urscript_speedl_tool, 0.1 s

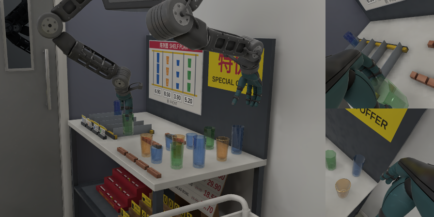R 296 249 1319, -24 97 3, 65 14 74, 96, tips 15 -12 123, 21 106 124, 4 106 125, -13 107 122. L -157 386 1653, 1 100 1, 0 1 -100, 47, tips 16 -14 124, 24 -76 125, 6 -76 125, -10 -42 56. Base. Camera 519, 0 20 98, 100 -1 0

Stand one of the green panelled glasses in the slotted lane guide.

speedl(in_tool([0.000, 0.000, 0.000, 0.00, 0.00, 0.00]), a=5) # right
rq_move(0) # right
set_thumb([0.000, 0.000, 0.000]) # right
set_index([0.000, 0.000, 0.000]) # right
set_middle([0.000, 0.000, 0.000]) # right
set_ring([0.000, 0.000, 0.000]) # right
speedl(in_tool([0.049, -0.225, -0.051, -0.01, 0.02, -0.13]), a=5) # left
rq_move(170) # left
set_thumb([0.000, 0.000, 0.000]) # left
set_index([0.000, 0.000, 0.000]) # left
set_middle([0.000, 0.000, 0.000]) # left
set_ring([0.000, 0.000, 0.000]) # left
set_base([0.000, 0.000, 0.00])
